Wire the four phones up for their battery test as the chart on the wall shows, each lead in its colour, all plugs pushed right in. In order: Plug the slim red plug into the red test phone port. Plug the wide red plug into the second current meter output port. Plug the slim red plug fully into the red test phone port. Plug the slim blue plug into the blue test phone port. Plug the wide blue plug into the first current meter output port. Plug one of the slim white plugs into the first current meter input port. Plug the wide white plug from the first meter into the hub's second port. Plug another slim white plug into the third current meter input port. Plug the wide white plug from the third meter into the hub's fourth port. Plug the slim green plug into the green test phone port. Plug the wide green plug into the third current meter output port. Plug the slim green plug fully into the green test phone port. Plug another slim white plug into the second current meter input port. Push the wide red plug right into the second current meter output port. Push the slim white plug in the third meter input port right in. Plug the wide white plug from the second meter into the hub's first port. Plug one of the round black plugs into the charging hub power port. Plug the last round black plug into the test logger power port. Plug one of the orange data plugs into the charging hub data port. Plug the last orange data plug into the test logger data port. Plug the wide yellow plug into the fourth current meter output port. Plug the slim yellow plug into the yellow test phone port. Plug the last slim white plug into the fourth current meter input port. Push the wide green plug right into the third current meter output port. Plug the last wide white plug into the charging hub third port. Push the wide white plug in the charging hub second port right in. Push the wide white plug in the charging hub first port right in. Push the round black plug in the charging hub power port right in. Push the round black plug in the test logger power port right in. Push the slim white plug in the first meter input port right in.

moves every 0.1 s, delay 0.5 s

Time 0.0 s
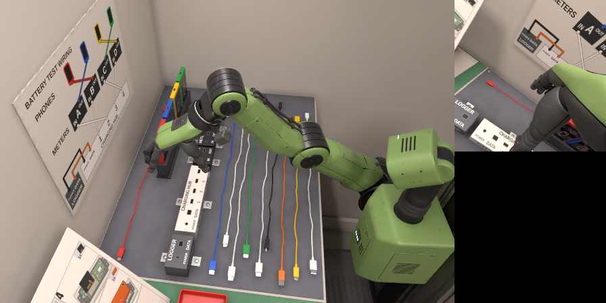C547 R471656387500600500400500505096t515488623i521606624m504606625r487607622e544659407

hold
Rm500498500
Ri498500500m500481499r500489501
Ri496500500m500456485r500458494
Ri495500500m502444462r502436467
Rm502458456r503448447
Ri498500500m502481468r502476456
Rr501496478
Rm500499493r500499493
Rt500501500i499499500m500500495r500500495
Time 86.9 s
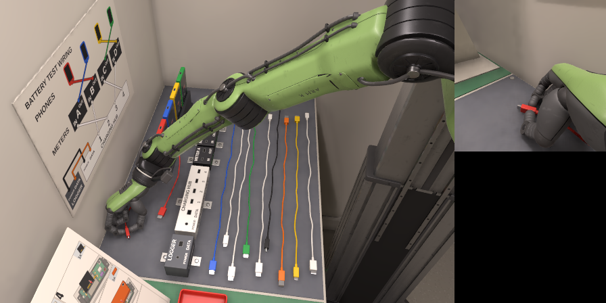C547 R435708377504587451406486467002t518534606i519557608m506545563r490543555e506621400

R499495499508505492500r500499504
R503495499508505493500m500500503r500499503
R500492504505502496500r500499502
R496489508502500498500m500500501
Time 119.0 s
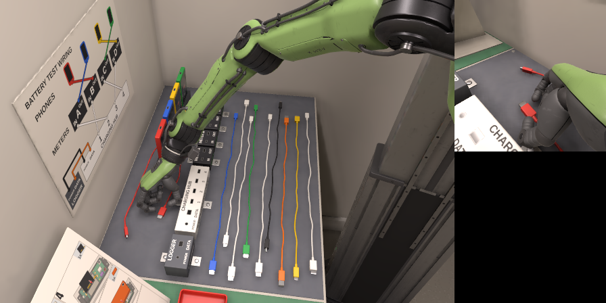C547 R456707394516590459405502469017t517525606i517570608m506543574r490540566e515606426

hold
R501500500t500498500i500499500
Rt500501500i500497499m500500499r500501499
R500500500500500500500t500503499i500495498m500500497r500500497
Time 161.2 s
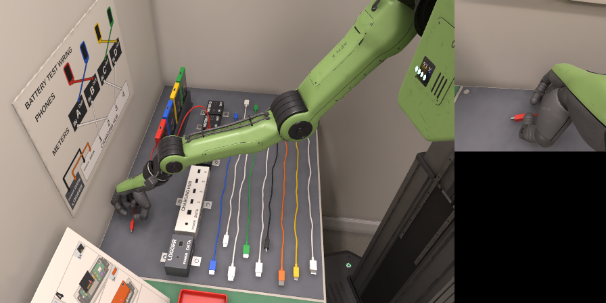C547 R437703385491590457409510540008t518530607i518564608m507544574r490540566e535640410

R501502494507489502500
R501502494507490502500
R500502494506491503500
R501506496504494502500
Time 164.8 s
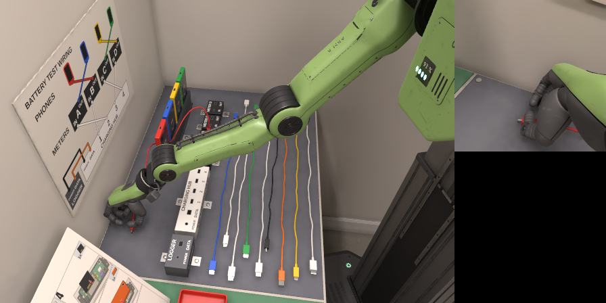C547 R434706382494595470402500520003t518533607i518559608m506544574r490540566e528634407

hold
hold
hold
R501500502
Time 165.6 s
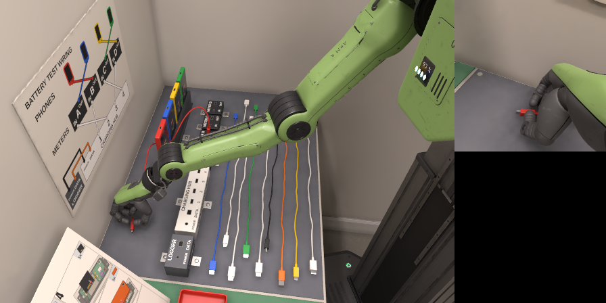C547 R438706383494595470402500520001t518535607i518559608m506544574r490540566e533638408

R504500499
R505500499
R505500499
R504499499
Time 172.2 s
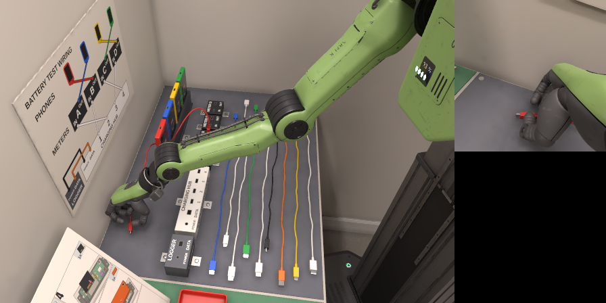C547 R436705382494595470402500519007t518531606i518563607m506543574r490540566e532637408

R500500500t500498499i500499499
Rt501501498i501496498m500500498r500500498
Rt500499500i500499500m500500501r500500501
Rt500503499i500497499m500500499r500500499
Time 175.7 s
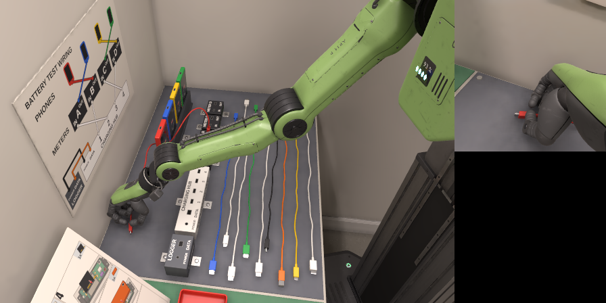C547 R436706382494595470402500520000t516537608i519557608m507544574r490540566e531636408

R499503500501502488500
R499502500501501490500
R502501500
R504501500500500499500
R505500500t499500501
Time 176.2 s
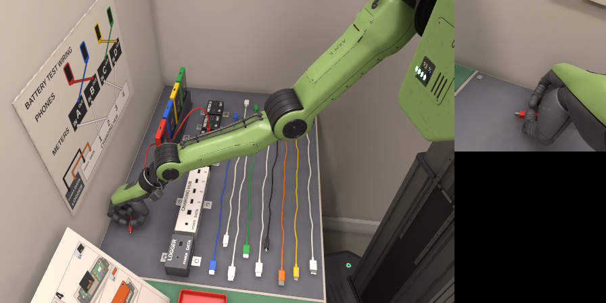C547 R436706382494595470402500520000t517537607i519557608m507544574r490540566e531636408

R504501499
R503501499
R503501499
R504501499i499499500
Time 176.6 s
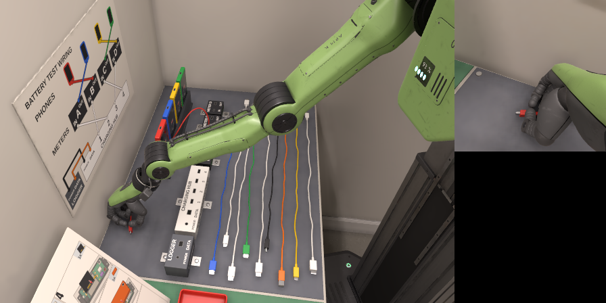C547 R437707382505595471403512521000t518538606i519557608m507544574r490540566e526631407

R504501499499499506500
R504502499499498512500
R504502499499498510500
R503502499
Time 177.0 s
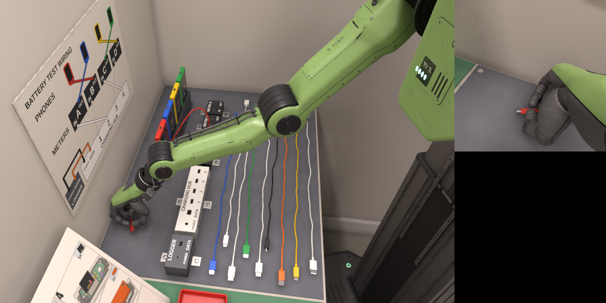C547 R438707382505595470403512521000t517537606i519557608m507544574r490540566e527633407

Rt501500500
R499501500500500501500
R500500500
hold
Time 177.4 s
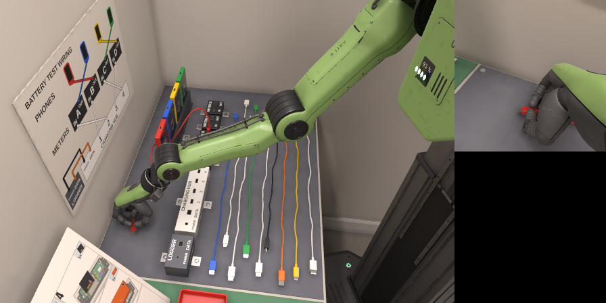C547 R440707382498595470402504520000t517537607i518557608m507544574r490540566e533638408

hold
hold
hold
R499500501t499501500i500498500
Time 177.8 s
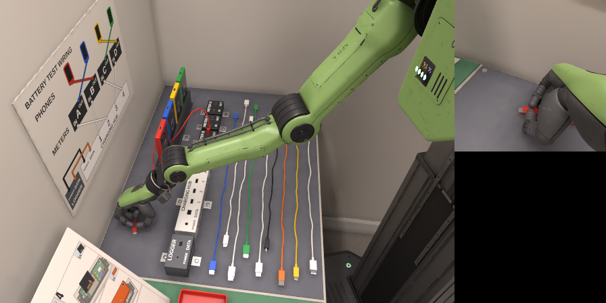C547 R440708381494595469402500519000t517537607i519556608m507544574r490540566e536640408

R499500503t500505500i501495500
R498500504t500500499
R498500504500501499500t501503498i501497498m500500499r500500499
R499500504t500504498i500498498m500500497r500500497
R499501504501500500500t500506498i500497498
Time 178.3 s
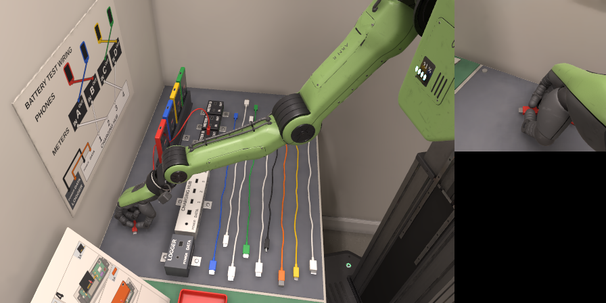C547 R440707381494595469402500519000t518537607i519556608m507544574r490540566e536640408

R499501504t500504499m500500497r500500497
R499501504m500500497r500500497
R499501504m500500497
R499502504r500501498
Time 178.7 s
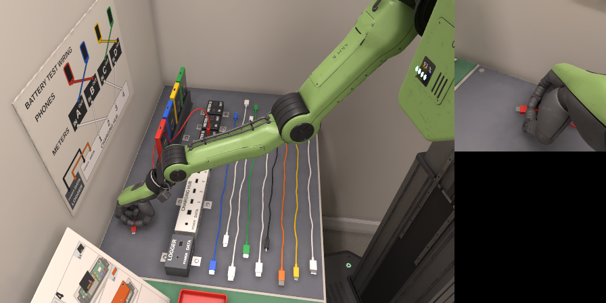C547 R440707383494595470402500520000t518538606i519552608m507544574r490540566e535639408

R500502503500500500500
R500502503
R499501502500500499500
hold
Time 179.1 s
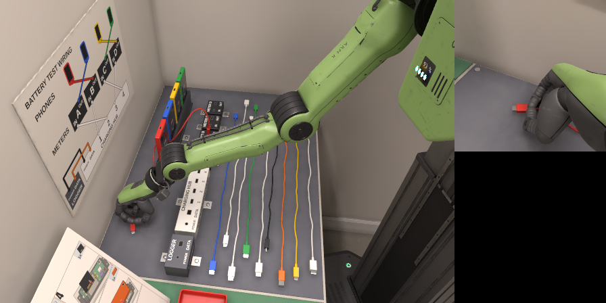C547 R439708385494595471402500520000t517541606i519552607m507544570r490540562e535639409

R500501501500500500500
hold
R500501500
Rt501504498
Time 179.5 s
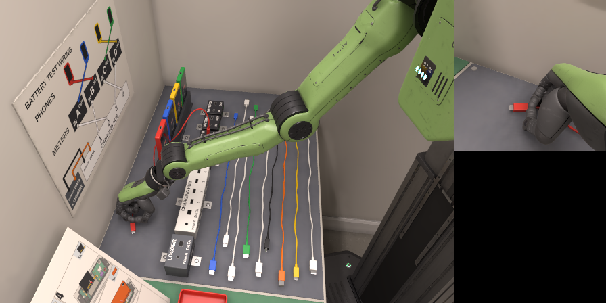C547 R439708386493596471402499520000t518540606i519551607m507544569r490541560e535639410

hold
R499499500
R499498500
R496497500
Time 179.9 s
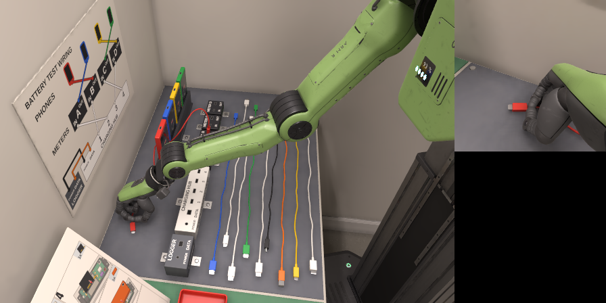C547 R439708386494596471402500521000t518540606i519551607m507544569r490541560e535639410

R495498501i501497498m500500499r500500499
R496498501t501505498i501496498m500500498
R499499501500500500500t501506497m500500497r500501498
Ri501495497r500501498
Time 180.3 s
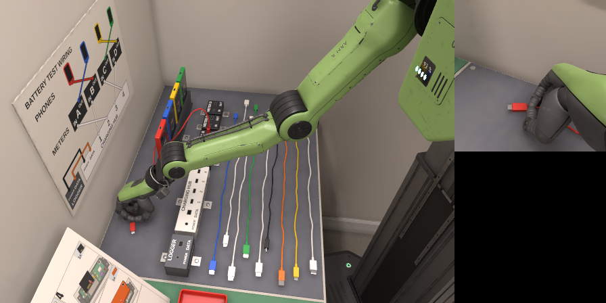C547 R439708386494596471402500520000t518541606i519551607m507544569r490541560e534639410

R500500500t501507496i501494496m500500498r500501498
Rm500501498r500501498
Rm500501498
Rt500504498i500497499m500500497r500501498
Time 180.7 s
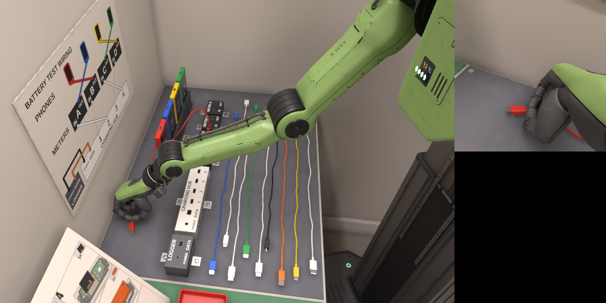C547 R437707386494596472402500521000t518541606i520551607m507544567r490541560e533638410

Rt500501499i499500500m500500499r500500499
R500498500501498501500t500499499i500501500r500499500
R500496500504495503500t500495500i499506500m500499505r500498504
R500495498504494503500t500490501i499511501m500498508r500500506
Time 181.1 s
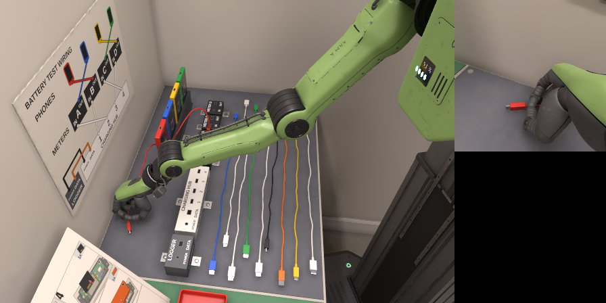C547 R437707387494596472402500521000t518541606i520551607m507545564r490543557e533638410

R499495495502496502500t500489502i498512500m499500507r500498508
R498496493m499500506r500498507
R497497491500499500500t500497500i499503500m500500505
R497499492499499500500m500500502
R498499495m500500502
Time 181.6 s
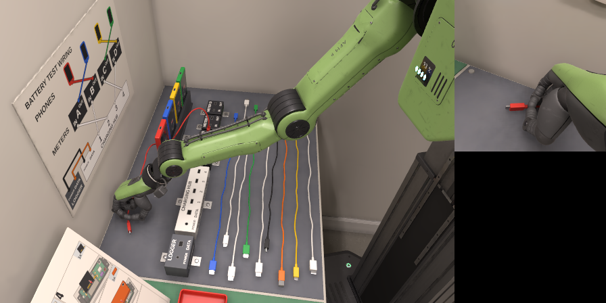C547 R437706387493596474402497517000t518539605i520554607m507545564r490542557e534639410

R500500499500500500500
R500500500m500500501
R500500500
hold
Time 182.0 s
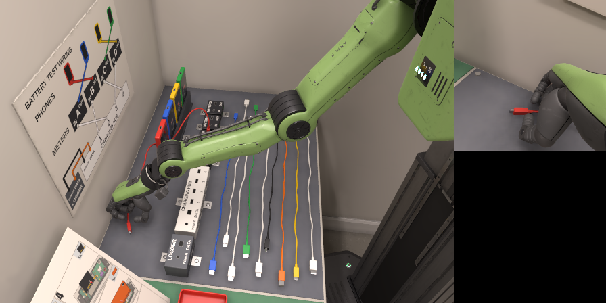C547 R436705384492597475401496513010t517529607i518565607m506543573r490540566e533638409

hold
hold
R500505497
R499509495500499500500
R499510496
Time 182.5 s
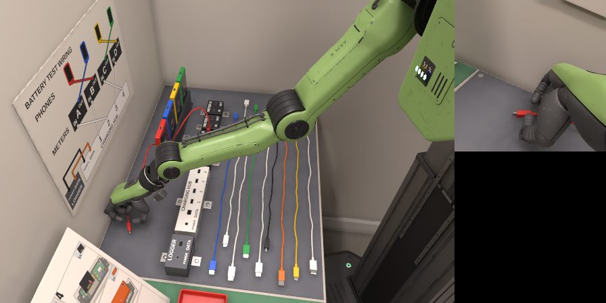C547 R436705383492596475401496513010t517529607i517565608m506543574r490540566e532637408

R500508499500500500500
R501506500
hold
hold
hold
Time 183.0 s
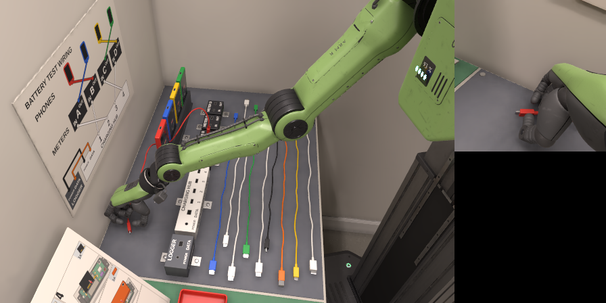C547 R436707382493596474401496512010t517529607i517565608m506543574r490540566e531636407

hold
Rt500504500i500496500
Rt500505500i500495500
Ri501495500
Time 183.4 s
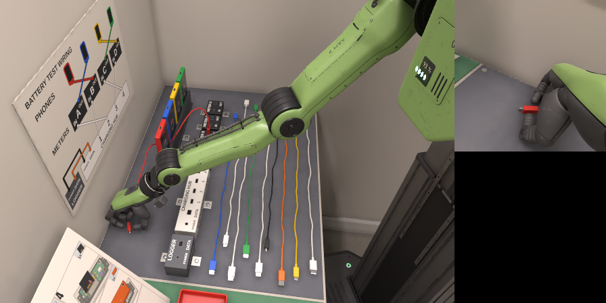C547 R436709382493596474401496512010t517529607i517565608m506543574r490540566e529635407

Ri501495500
Rt500501500i501495500
Rt500501500i500495500
Rt500502500i500495500
Rt500503500i500499500
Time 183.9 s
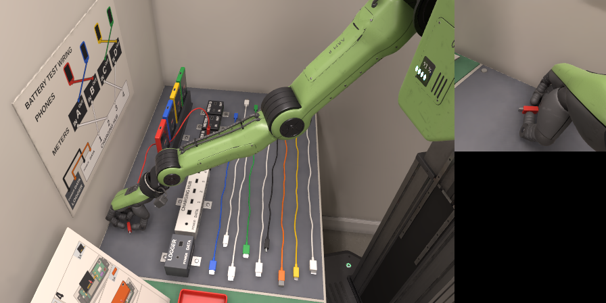C547 R436709382493596474401496512004t517533607i518562608m506543574r490540566e529635407

Rt501502498i501497497m500500499r500500499
Rt501505496i502494495m500500497r500500497
Rt501507495i502491494
Ri501492496m500500497r500500497
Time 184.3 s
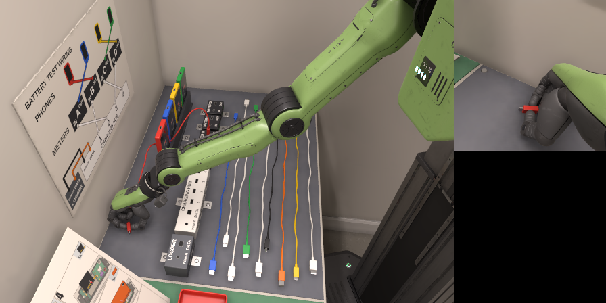C547 R436709382493596474401496512000t517534607i518557609m506543574r490540566e529635407

Rt500508496i501491496m500500497r500500497
Rm500500497
Rt500509496m500500497r500500497
Rm500500497r500501497
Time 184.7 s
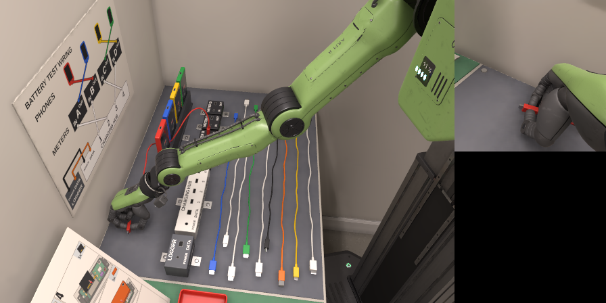C547 R436709382493596474401496512000t518536606i519555607m506543573r490540564e529635407

R501499499499500502500
R504499495498500506500m500500497r500501497
R508499492498499508500
R510498491498499505500
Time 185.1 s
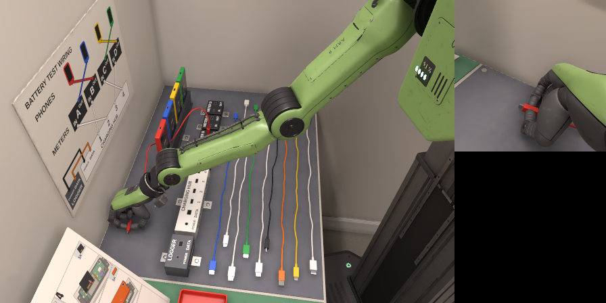C547 R436709382493596474401496512000t518536606i520554608m506543569r490540561e529635407

R511498491499499502500m500501498r500501499
R511499491499498500500
R511500491
R509500490499498500500
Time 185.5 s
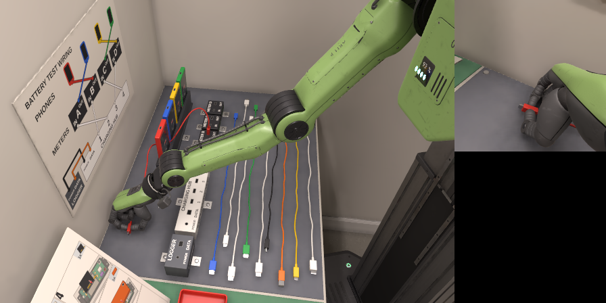C547 R437709380488595473401491512000t518536606i520554608m506543566r490541557e532637407

R509502490
R507502489499498500500
R505503490
hold
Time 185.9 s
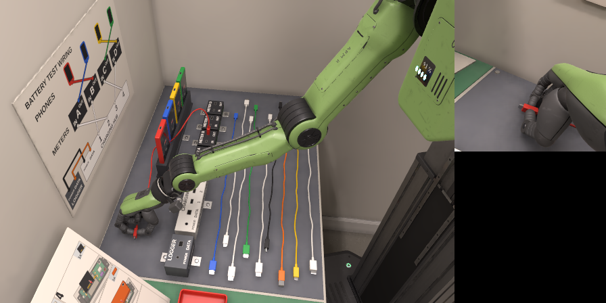C547 R441708377485595471401488510000t518536606i520554608m506544563r490542556e539642406

R501500498
hold
hold
Rt500505497i500495497r500501500
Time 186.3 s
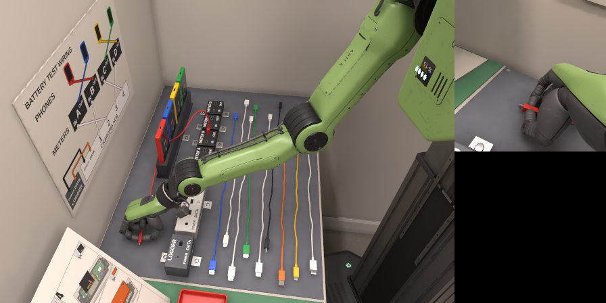C547 R444709372486594469401488508000t518536606i520554608m506544563r490542556e542643405

Rt500501500i500499500r500501500
Rt500499500i500501500r500499500
Rt500497500i500503500r500499500
Rt500496501
Ri500502500
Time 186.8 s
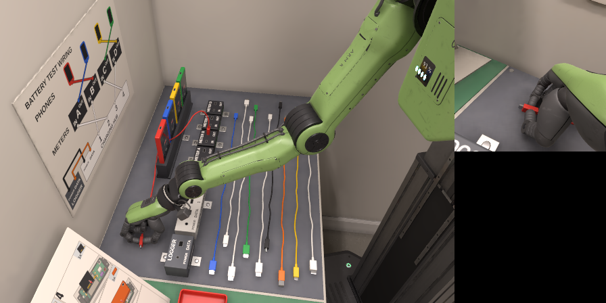C547 R445709371486594469401488508000t518536606i520554608m506544563r490542556e543643404

Rt500501500i500503500m500499503r500499503
R500501500m500499504
Rt500502499
hold
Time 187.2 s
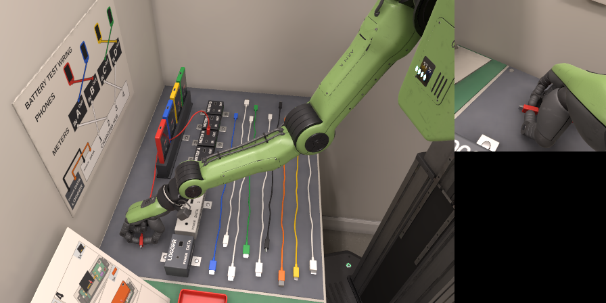C547 R445709371486594469401488508002t518534606i519557608m506544563r490542556e543643404

R500499500
R500496500
R501493501
R502491501i499500500m500500503r500500503
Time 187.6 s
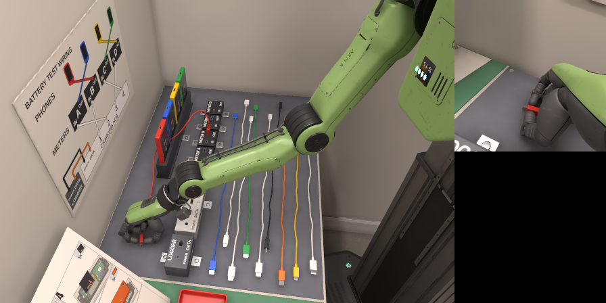C547 R445709371486594469401488508003t518534606i519560608m506543566r490541559e543643404

R502492501m500500505r500500505
Rm500500505r500500505
Rm500500504r500500504
hold
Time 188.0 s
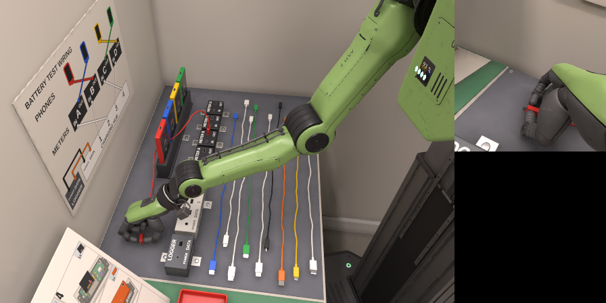C547 R445708371486594469401488508003t518534606i519560608m506543567r490541559e543644404

Rm500500502
hold
Rt500502501i500497500
R501500502502498504500t500501500i500498499
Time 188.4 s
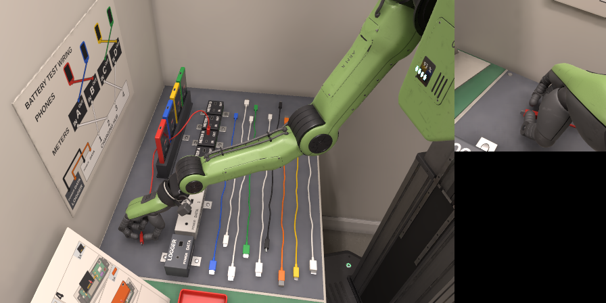C547 R445705372486594469401488508003t518534606i518560608m506543572r490541564e545645404

R502500505503497509500i500498499
R502501505503497508500t500501499i500498499
R501501502t501505498i501495498m500500498r500500498
R499502500t500501500i500500501m500501500r500500501
R499503499t500502499i500498499m500500499r500499500
R499502499t499498501i499502501m500500501r500500502
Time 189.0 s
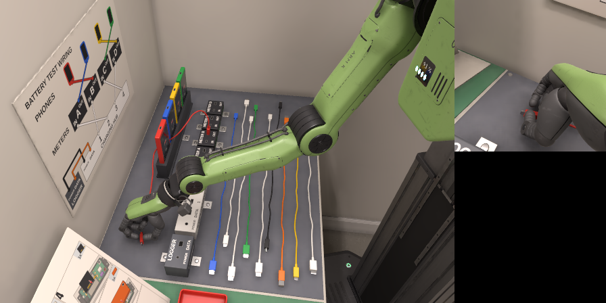C547 R445705372485594470401486506001t518535606i518558608m506543574r490541565e545645404

R500502500t499500500i500498499r500499500
R501501500t500503499i500496499m500500498r500500498
Rt500500501i500501501m500500501r500500501
Rr500500501
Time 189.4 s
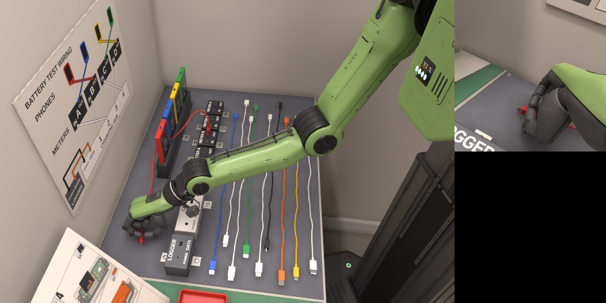C547 R446706373479594472402479503000t518538605i519555607m506543573r490541565e548646405

hold
hold
R499501500
R498501500i499501501
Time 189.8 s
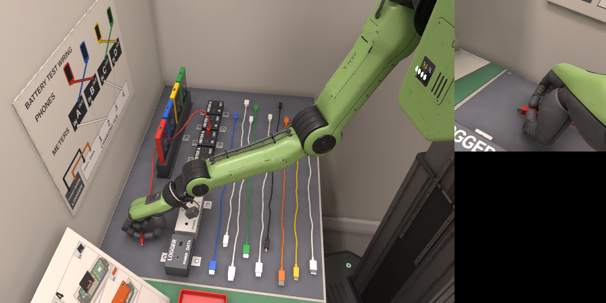C547 R446707373479594472402479503000t517538605i519555607m507543573r490540565e547646405

R497501500
R497501499i499502501
R497501499
R497501500
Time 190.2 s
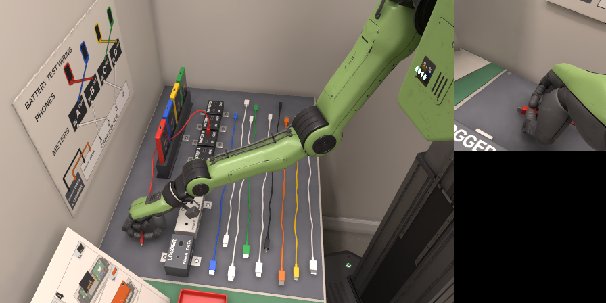C547 R446707373479594472402479503000t517537606i519556607m507543575r490540566e547646405

R497501500
R496501500i500500501
R496501499
R497502499i500499500
